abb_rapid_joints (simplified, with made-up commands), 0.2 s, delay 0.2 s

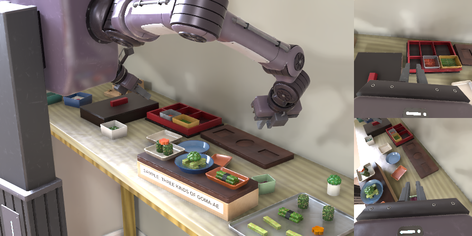R joints 57 115 -85 112 -32 38 -134, 348 -426 178, 39 57 -72, 81 -59 -3, 15. L joints 78 62 -120 123 -3 -45 -83, 491 153 100, 71 -20 -68, -26 -97 2, 17. Torso joints 822. Base. Camera -832 -1171 733, 70 62 -36, 66 -75 -3
T_ROB_R: MoveAbsJ [56.6,115.1,-85.4,112.4,-32.3,37.9,-133.8], v10, fine, tool0;
T_ROB_R: g_MoveTo 15.0;
T_ROB_L: MoveAbsJ [78.4,61.6,-119.8,122.5,-3.3,-44.9,-82.7], v10, fine, tool0;
T_ROB_L: g_MoveTo 16.7;
Set_torso [821.7];
Set_base [0.0,0.0,0.0];

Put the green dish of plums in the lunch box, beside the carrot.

T_ROB_R: MoveAbsJ [47.6,105.6,-84.8,96.8,-35.5,42.2,-146.7], v400, fine, tool0;
T_ROB_R: g_MoveTo 19.0;
T_ROB_L: MoveAbsJ [80.7,73.7,-122.6,126.6,0.5,-35.8,-94.9], v300, fine, tool0;
